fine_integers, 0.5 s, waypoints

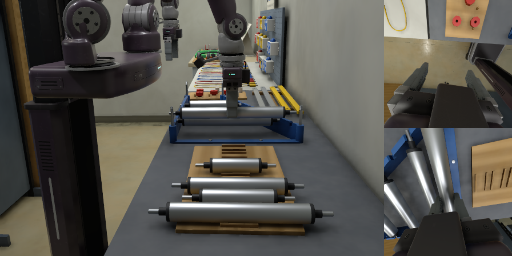R 388 -52 80, 0 0 -100, 12 -99 0, 31. L 68 547 170, 0 0 -100, 0 -100 0, 94. Base. Camera 489 -1042 325, -20 94 -28, 98 20 -3
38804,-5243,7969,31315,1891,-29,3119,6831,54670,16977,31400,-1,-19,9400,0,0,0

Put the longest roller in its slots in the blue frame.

38808,-5255,7702,31320,1890,-21,13,6820,54690,16959,31398,-1,-13,9400,-7,4,2
